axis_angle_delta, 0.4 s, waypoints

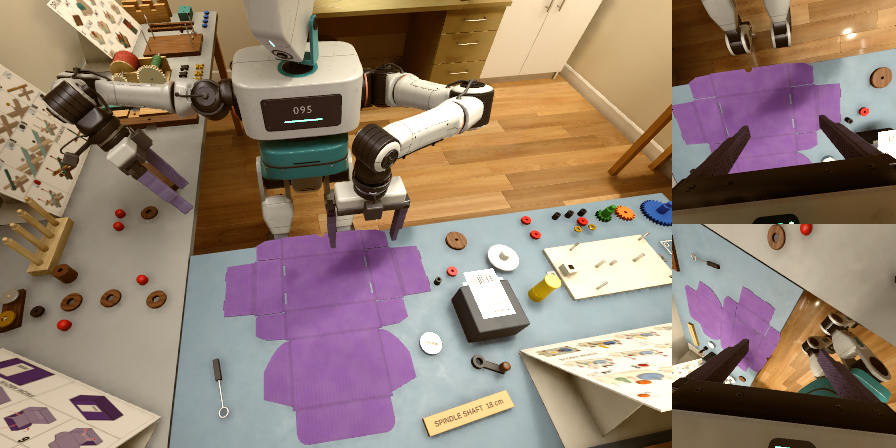R 325 -302 193, 17 48 -86, -90 -29 -34, 128. L 485 98 161, 0 0 -100, 0 100 0, 128. Base. Camera 879 -29 771, -58 10 -81, 15 99 1

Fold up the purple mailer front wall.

right position: 1.0 12.6 -2.3; rotation: -0.39 0.84 -0.38 23.0
left position: 0.0 0.0 -0.1; rotation: 0.91 0.39 0.14 0.1
base: 0.0 0.0 0.0
